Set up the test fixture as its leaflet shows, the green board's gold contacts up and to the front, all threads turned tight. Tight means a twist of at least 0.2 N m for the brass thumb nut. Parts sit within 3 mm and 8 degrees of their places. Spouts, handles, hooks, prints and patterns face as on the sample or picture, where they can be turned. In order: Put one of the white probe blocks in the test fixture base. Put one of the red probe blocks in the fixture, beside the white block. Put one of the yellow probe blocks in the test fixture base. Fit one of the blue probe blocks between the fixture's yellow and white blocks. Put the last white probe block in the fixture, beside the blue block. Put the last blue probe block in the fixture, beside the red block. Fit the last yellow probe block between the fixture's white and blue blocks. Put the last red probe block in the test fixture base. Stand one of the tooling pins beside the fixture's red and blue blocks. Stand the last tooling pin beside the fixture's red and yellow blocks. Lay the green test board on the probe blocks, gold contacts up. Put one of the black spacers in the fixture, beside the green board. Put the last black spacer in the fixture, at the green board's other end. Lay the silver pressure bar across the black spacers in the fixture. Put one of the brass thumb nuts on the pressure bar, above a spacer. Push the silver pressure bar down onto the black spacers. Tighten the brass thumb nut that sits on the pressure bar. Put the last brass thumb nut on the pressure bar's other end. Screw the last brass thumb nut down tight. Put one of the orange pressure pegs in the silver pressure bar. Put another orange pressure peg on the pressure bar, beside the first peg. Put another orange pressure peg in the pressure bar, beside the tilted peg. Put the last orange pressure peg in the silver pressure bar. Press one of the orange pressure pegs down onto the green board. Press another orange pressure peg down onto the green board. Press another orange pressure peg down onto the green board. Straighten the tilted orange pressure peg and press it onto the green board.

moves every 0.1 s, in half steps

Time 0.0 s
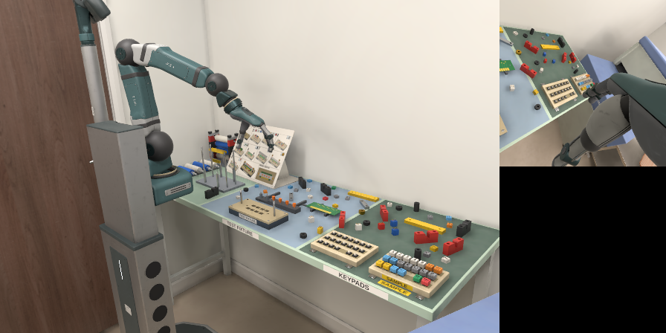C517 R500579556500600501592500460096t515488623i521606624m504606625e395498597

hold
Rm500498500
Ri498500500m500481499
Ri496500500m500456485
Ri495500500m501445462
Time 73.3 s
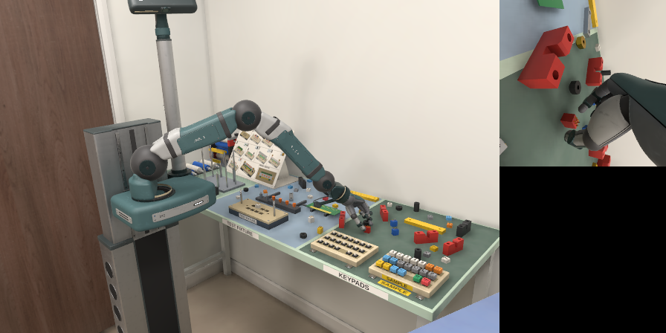C517 R597658559543581460568500573022t515521624i516572626m506544574e495551547

R496510499487488487500
R497506501494494494500
hold
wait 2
Rt500505500i500494500
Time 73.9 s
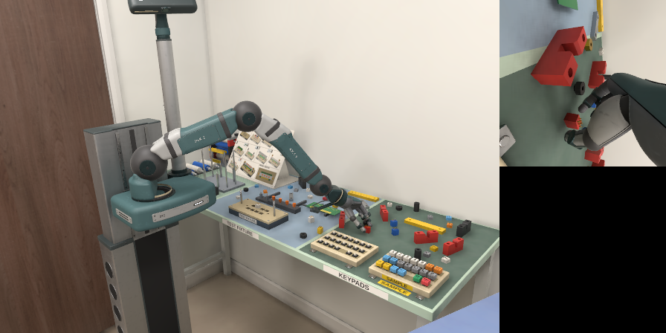C517 R597659559548577458565500576022t515521624i516572626m506544574e495551548

hold
Rt500505500i500494500
Rt500505500i500494500
Rt500504500i500494500
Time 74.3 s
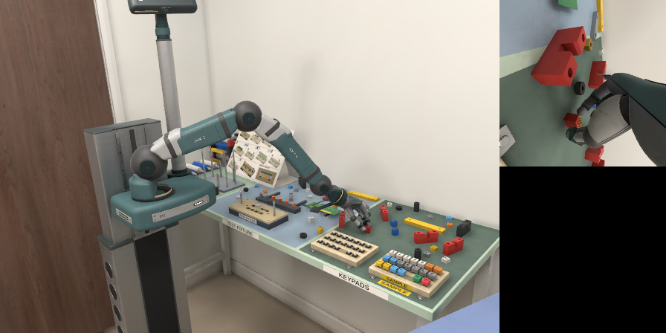C517 R597659559548577458565500576012t515527624i516565626m506544574e495551548

Rt500504500i500494500
Rt500504500i500494500
Rt500504500i501494500
Rt500505500i501493500
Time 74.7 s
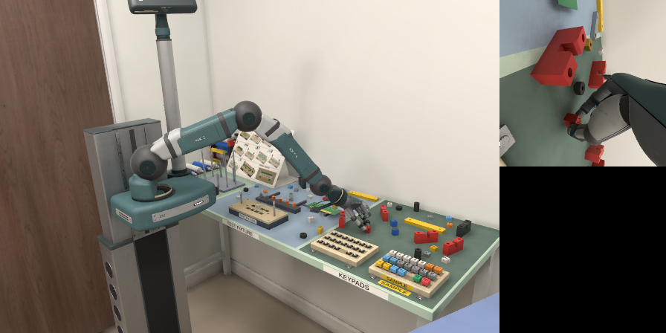C517 R597659559548577458565500576005t515531625i516559626m506544574e495551548

Rt500502499i501497499
Rt500505498i501493497m500499499
Rt500510497i501490496m500500497
Rt501511497i501489496
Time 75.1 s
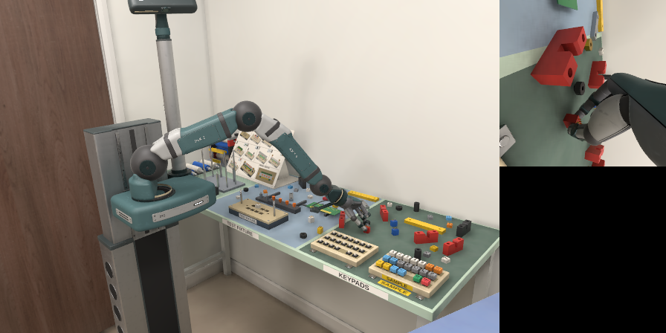C517 R597659559548577458565500576003t515532624i516556626m506544573e495551548

Rt501512497m500500497
Rm500500497
Rm500500497
Rm500500497
hold
Rm500500497
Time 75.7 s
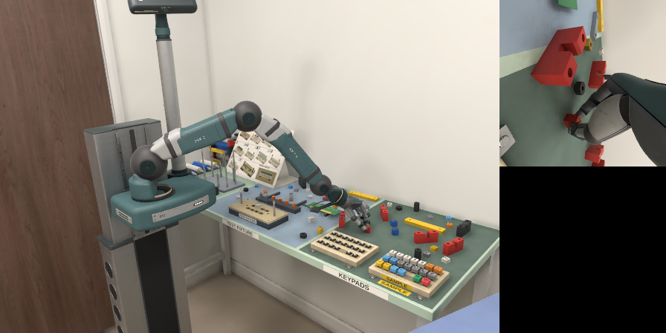C517 R597659559548577458565500576003t515533624i516556626m506544567e495551548

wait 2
Rm500500497
hold
R500502500
R501502498505504503500
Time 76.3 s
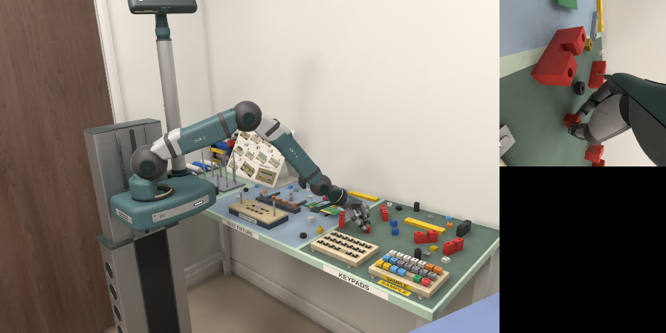C517 R597659559548577458565500576003t515533624i516556626m506544563e495552548

R503500499514514514500
R504498498522522522500
R504498498523526523500
R504500498523526520500
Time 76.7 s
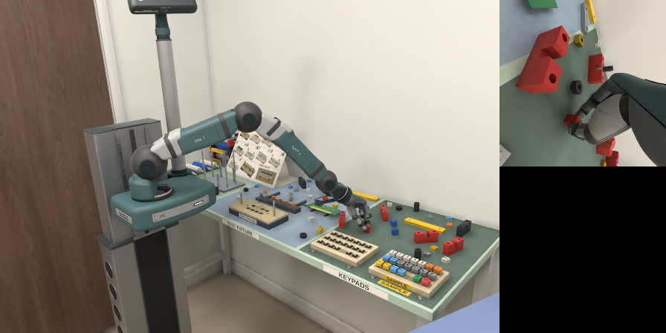C517 R597659559532587464575500566003t515533624i516557626m506544563e496552547

R503500499522526517500
R503500499522528514500t503511497m500501500
R503502499523528513500
R501502498521528512500
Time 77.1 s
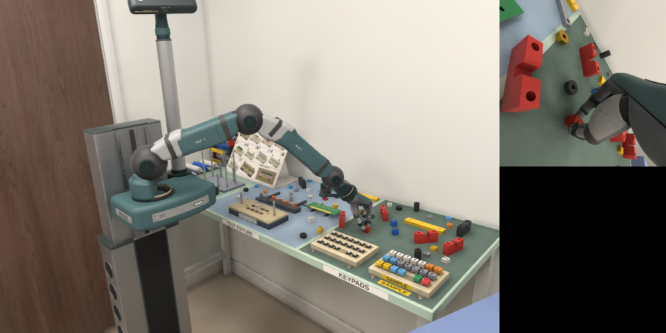C517 R597659559515595474587499549003t515532624i516556626m506545563e496554546

R502500497521528512500
R504502498522530510500
R503502499522530507500
R501502498521528504500
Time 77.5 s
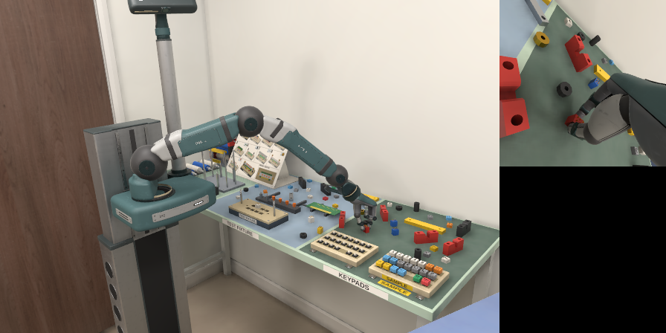C517 R597659560504599488596500529003t516532624i516556626m506545563e497555545

R499502497521528504500
R499504497521530504500
R501504496522530503500
R501504496522530500500
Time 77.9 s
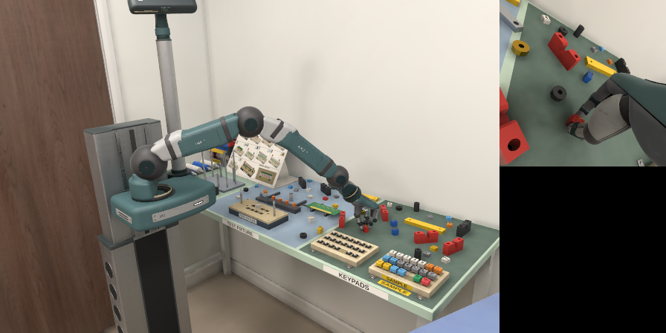C517 R597660560500600501599500511003t516532624i516556626m506545563e497555544

R499504497522528500500
R499504497522528500500
R498504496521528497500
R497496498517522497500
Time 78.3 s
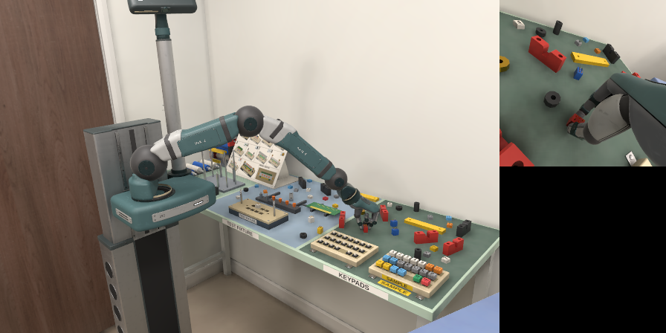C517 R597660560503598518599500486003t516532624i516556626m506545563e497555543

R498480499508512498500
R494458506503502499500
R481436511498496499500
R460428521497492501500
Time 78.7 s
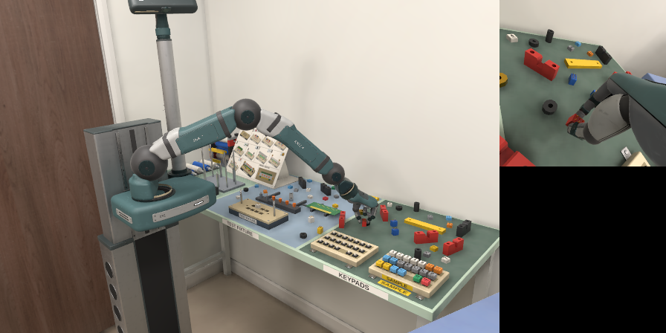C517 R595652561505597522598499482003t516532624i516556626m506545563e494547543

R438436536497488501500
R422452544494486501500
R412470549494484501500
R408486552494482501500
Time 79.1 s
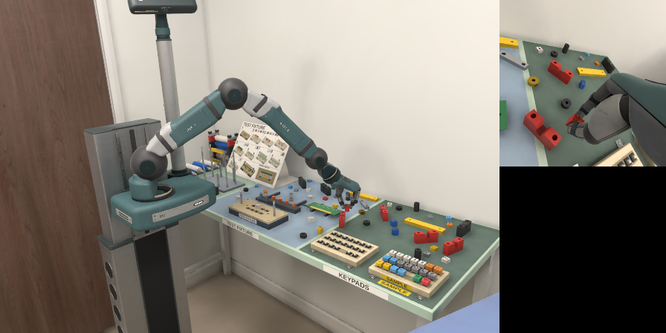C517 R582642567503598520600499490003t516532624i516556626m506545563e484531546

R409494554494480501500
R407500556494480501500
R406502555494480501500
R405500557494478501500
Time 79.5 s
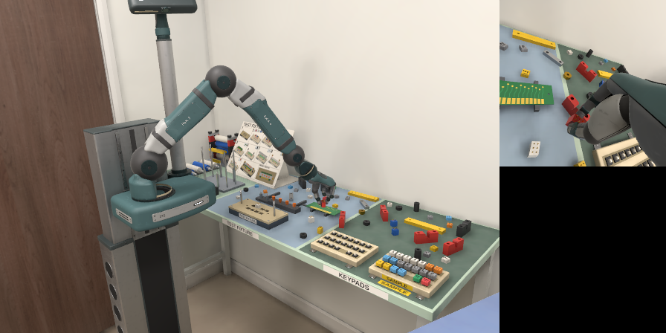C517 R560641579500599515600499506003t516532624i516556626m506545563e476522551

R406500558494478501500
R429500546497482501500t500511497
R465500524
R492500509
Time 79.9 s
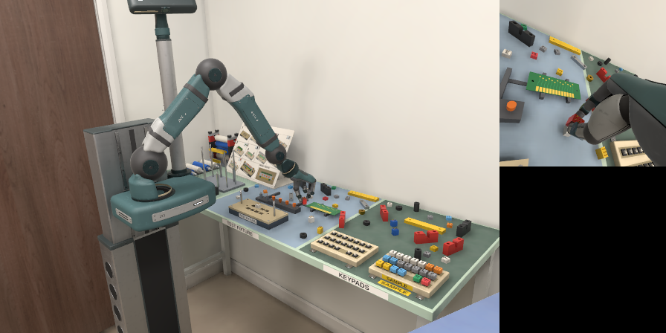C517 R545641587499599513598499518003t516532624i516556626m506545563e470518554

hold
hold
hold
R463500526497490501500
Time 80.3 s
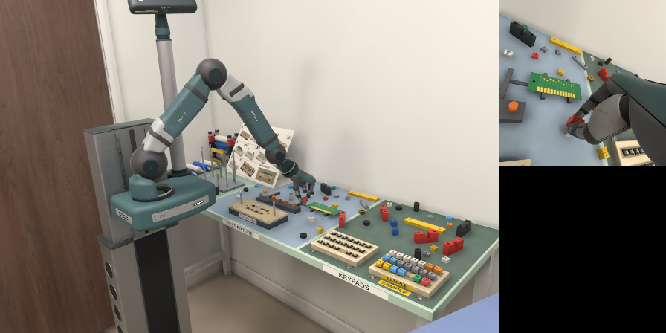C517 R545641588499599513598499518003t516532624i516556626m506545563e470518554

R426500549496478499500
R410500560496474499500
R411500561496474499500
R413500562496472499500
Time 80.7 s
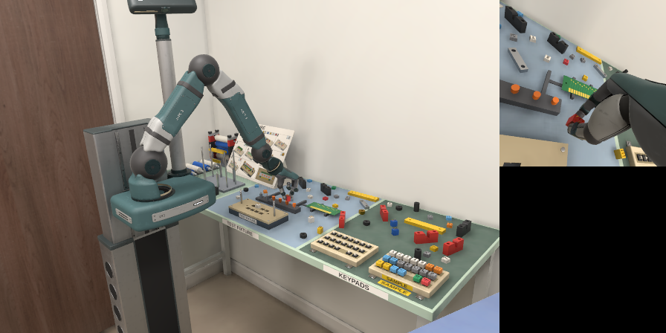C517 R528641599497600509594499535003t516532624i516556626m506545563e463514559

R411500566497472498500
R407500563497470498500
R406500555496470499500
R406502541496474499500
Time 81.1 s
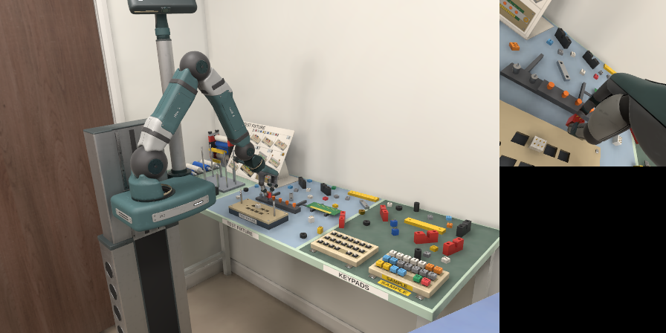C517 R509641610498600505584499554003t516532624i516556626m506545563e455511564

R412504528498476499500
R437512516498484499500
R466518508499492502500
R487514506499496502500
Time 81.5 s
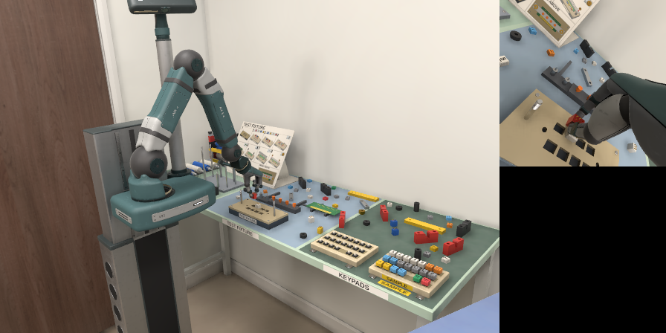C517 R497643613498600503577499564003t516532624i516556626m506545563e451510567

R495504504
hold
hold
R501512503
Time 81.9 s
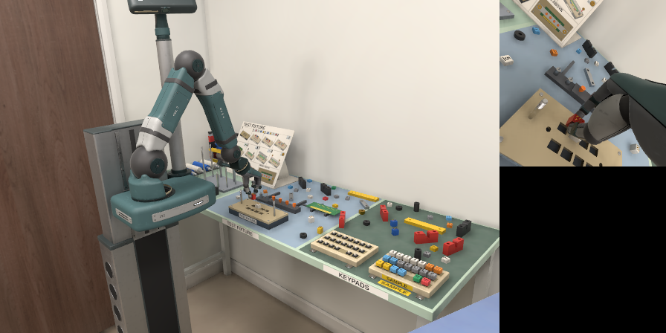C517 R496644614498600503576500565003t516532624i516556626m506545563e451511567

R501522503501498498500
R501530503
R502530501
R500526500
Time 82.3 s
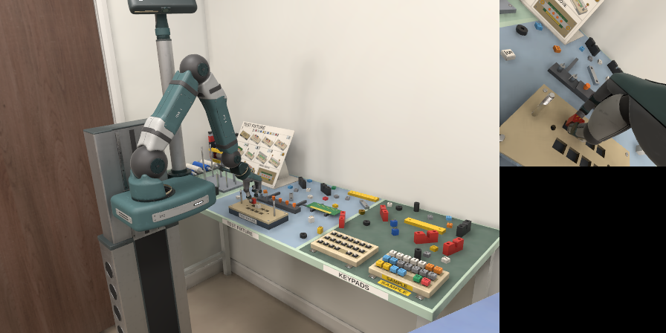C517 R496650615499600503576499565003t516532624i516556626m506545563e455515571

R498518499
R498514499
R500512500
R500508500
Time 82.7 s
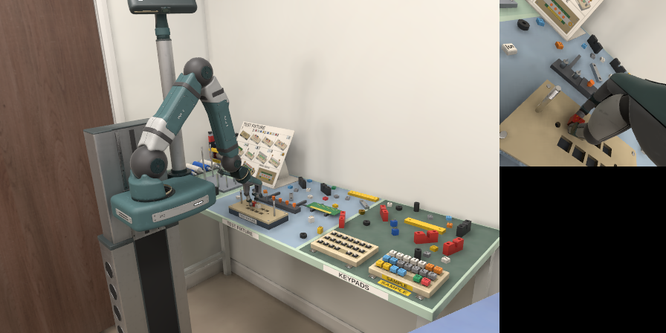C517 R496653615499600503576499565003t516532624i516556626m506545563e457517573

hold
hold
Rt500506498i501495498
Rt500499500i500499500
Rt500498500i500502500
